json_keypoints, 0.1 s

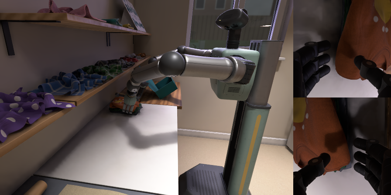R 658 -187 841, 27 54 -80, 2 -83 -56, 37, tips 0 -28 145, 23 26 147, 0 27 146, -23 26 147. L 655 49 834, 28 -53 -80, 0 -83 55, 38, tips 0 29 145, 23 -26 147, 0 -27 147, -23 -26 147. Base. Camera 358 1086 1268, 16 -93 -32, -98 -17 2
{"right": {"points": [626.1, -251.4, 936.7, 657.5, -163.1, 856.6, 658.5, -210.5, 825.0], "thumb": [0.0, -28.1, 145.0], "index": [23.0, 26.0, 146.9], "middle": [0.0, 26.6, 146.3], "ring": [-23.0, 26.0, 146.8]}, "left": {"points": [621.0, 112.5, 929.9, 654.9, 24.9, 849.8, 654.6, 72.9, 817.9], "thumb": [0.0, 28.6, 145.2], "index": [23.0, -26.4, 146.9], "middle": [0.0, -26.7, 146.6], "ring": [-23.0, -26.5, 146.9]}, "base": [0.0, 0.0, 0.000]}

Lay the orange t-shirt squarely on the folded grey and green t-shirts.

{"right": {"points": [631.4, -252.0, 931.9, 660.7, -161.7, 853.0, 661.4, -208.7, 820.4], "thumb": [0.0, -27.9, 145.0], "index": [23.0, 26.4, 146.9], "middle": [0.0, 26.9, 146.1], "ring": [-23.0, 26.4, 146.9]}, "left": {"points": [625.4, 114.3, 925.0, 656.9, 24.4, 846.5, 656.4, 71.8, 813.4], "thumb": [0.0, 28.5, 145.3], "index": [23.0, -26.1, 147.0], "middle": [0.0, -26.7, 145.9], "ring": [-23.0, -26.4, 147.1]}}
